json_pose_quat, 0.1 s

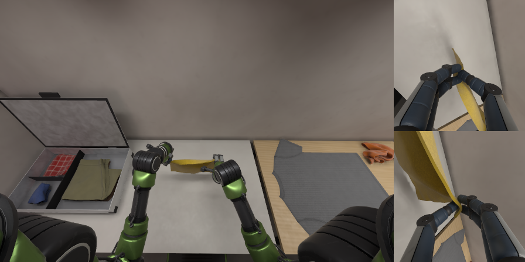R 460 -99 317, 83 0 -56, 56 -12 82, 0, tips 0 -9 146, 12 5 147, -12 7 148. L 462 144 325, 26 0 -97, 86 -45 23, 0, tips 0 6 144, 12 -5 147, -12 -1 144. Base. Head 0 52. Camera 108 0 1003, 62 0 -79, 0 -100 0
{"right": {"position": [0.460, -0.099, 0.317], "rotation": [0.311, 0.660, 0.587, 0.350], "gripper": 0.000, "thumb": [0.000, -0.009, 0.146], "index": [0.012, 0.005, 0.147], "middle": [-0.012, 0.007, 0.148]}, "left": {"position": [0.462, 0.144, 0.325], "rotation": [0.066, 0.845, 0.519, 0.111], "gripper": 0.000, "thumb": [0.000, 0.006, 0.144], "index": [0.012, -0.005, 0.147], "middle": [-0.012, -0.001, 0.144]}, "base": [0.000, 0.000, 0.000], "head": [0.002, 0.906]}

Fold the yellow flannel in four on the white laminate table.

{"right": {"position": [0.436, -0.101, 0.315], "rotation": [0.320, 0.652, 0.590, 0.352], "thumb": [0.000, 0.012, 0.135], "index": [0.012, -0.012, 0.139], "middle": [-0.012, -0.010, 0.139]}, "left": {"position": [0.437, 0.145, 0.318], "rotation": [0.068, 0.845, 0.518, 0.113], "thumb": [0.000, -0.008, 0.137], "index": [0.012, 0.008, 0.141], "middle": [-0.012, 0.005, 0.141]}}
